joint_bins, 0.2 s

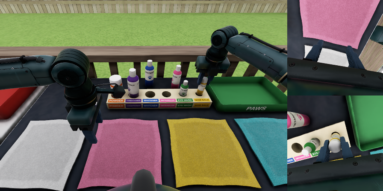R joints 81 36 -74 68 73 -89 34, 613 -267 114, 18 -2 -98, -7 -100 1, 27. L joints 94 45 -91 125 93 -90 -10, 355 142 129, 0 0 -100, -100 0 0, 60. Torso joints 346. Base. Head 0 42. Camera 113 0 481, 74 0 -67, 0 -100 0

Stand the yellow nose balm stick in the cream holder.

125 128 128 128 127 131 128 56 128 128 128 128 128 128 128 140 128 128 128 128 128 128
